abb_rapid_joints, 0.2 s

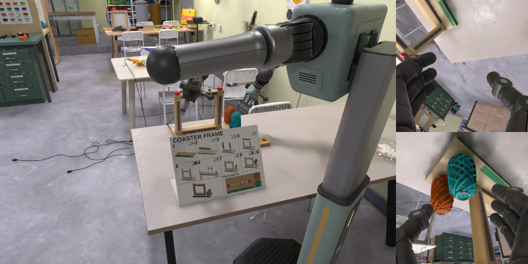R joints 57 55 -85 94 -39 -24 3, 589 -277 936, 42 15 -90, -35 94 0, 80, tips 0 -49 145, 23 48 147, 0 48 146, -23 48 147. L joints 76 66 -90 127 -52 -34 78, 531 228 1106, 55 -18 -81, -38 81 -44, 69, tips 0 44 145, 23 -42 146, 0 -43 146, -23 -43 147. Torso joints 930. Base. Camera -321 945 1594, 64 -59 -49, -68 -74 1
T_ROB_R: MoveAbsJ [56.5,55.0,-85.2,93.6,-39.1,-23.7,2.6], vmax, fine, tool0;
T_ROB_R: g_MoveTo 79.7;
T_ROB_R: Set_thumb [0.0,-49.4,145.2];
T_ROB_R: Set_index [23.0,47.5,146.6];
T_ROB_R: Set_middle [0.0,48.0,146.5];
T_ROB_R: Set_ring [-23.0,47.7,146.7];
T_ROB_L: MoveAbsJ [75.6,66.5,-90.0,127.3,-51.5,-33.9,78.3], vmax, fine, tool0;
T_ROB_L: g_MoveTo 69.0;
T_ROB_L: Set_thumb [0.0,44.0,144.7];
T_ROB_L: Set_index [23.0,-42.4,146.4];
T_ROB_L: Set_middle [0.0,-42.7,146.4];
T_ROB_L: Set_ring [-23.0,-42.9,146.6];
Set_torso [929.8];
Set_base [0.0,0.0,0.0];

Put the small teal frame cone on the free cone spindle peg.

T_ROB_R: MoveAbsJ [59.5,60.1,-83.7,101.8,-44.9,-24.3,7.3], vmax, fine, tool0;
T_ROB_R: g_MoveTo 80.3;
T_ROB_R: Set_thumb [0.0,-50.6,145.1];
T_ROB_R: Set_index [23.0,47.9,146.6];
T_ROB_R: Set_middle [0.0,47.9,146.5];
T_ROB_R: Set_ring [-23.0,47.2,146.8];
T_ROB_L: MoveAbsJ [75.7,66.5,-89.9,127.3,-51.7,-33.8,78.5], vmax, fine, tool0;
T_ROB_L: g_MoveTo 69.5;
T_ROB_L: Set_thumb [0.0,43.6,144.8];
T_ROB_L: Set_middle [0.0,-42.2,146.4];
T_ROB_L: Set_ring [-23.0,-43.3,146.6];
Set_torso [928.9];
Set_base [-0.1,-0.1,0.0];
